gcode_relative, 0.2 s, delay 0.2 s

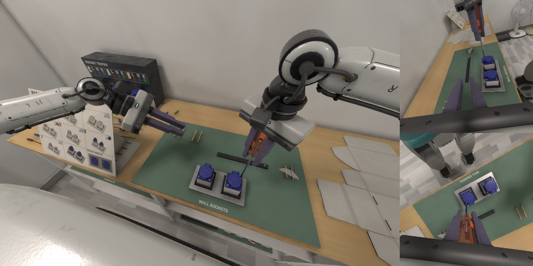R 388 -52 219, -1 0 -100, 59 81 0, 25. L 430 188 215, 26 -79 -55, -96 -18 -19, 20. Base. Camera 144 25 546, 64 21 -74, 31 -95 0

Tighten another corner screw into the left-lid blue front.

T1 G91 G1 X-1.1 Y-0.6 Z-0.2 A-0.3 B0.2 C-25.4 S0.0
